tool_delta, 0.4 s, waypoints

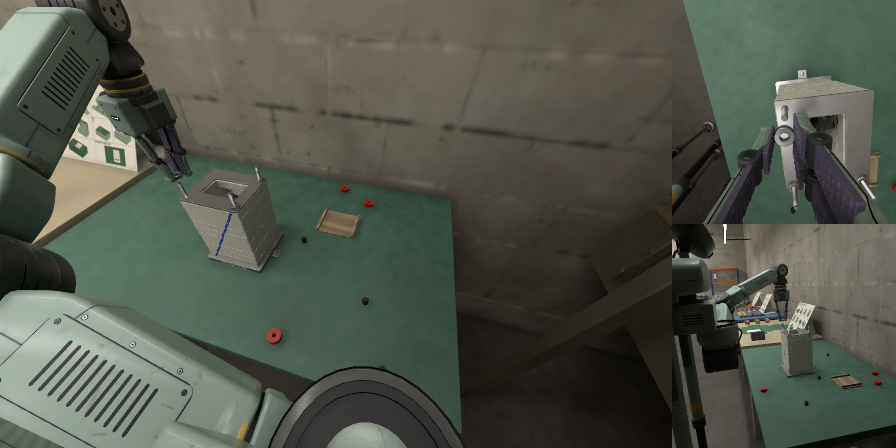R -333 276 428, -1 100 0, 41 0 91, 18. Base. Camera 571, 0 71 70, 100 0 0

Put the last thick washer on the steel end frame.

R509501510500500500483 B500500500
